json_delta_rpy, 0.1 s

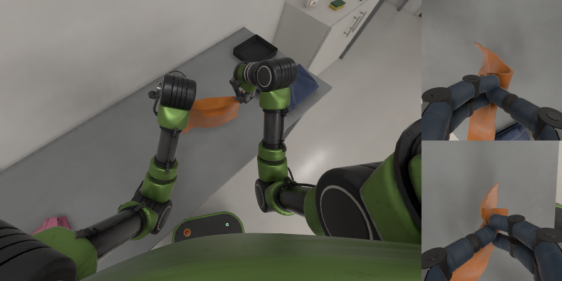R 530 -196 319, 23 0 -97, -84 -51 -20, 0, tips 0 -4 141, 12 6 144, -12 6 144. L 527 13 321, 24 0 -97, 97 6 24, 0, tips 0 3 140, 12 -1 142, -12 -7 145. Base. Camera 95 -12 883, 43 -8 -90, -18 -98 0

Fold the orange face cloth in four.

{}
